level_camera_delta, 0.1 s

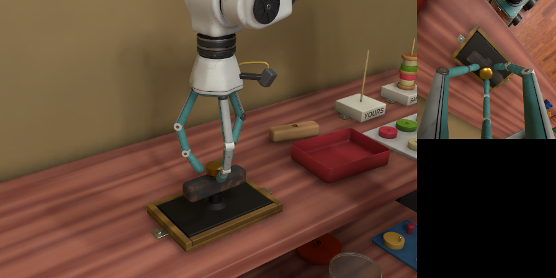R 10 433 750, 0 100 0, -67 0 -74, 40, tips 0 -27 200, 23 13 199, -23 13 200. Camera 526, 0 45 89, 100 0 0

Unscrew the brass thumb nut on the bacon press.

R500500499500570500501t500501500i501500500m500500500
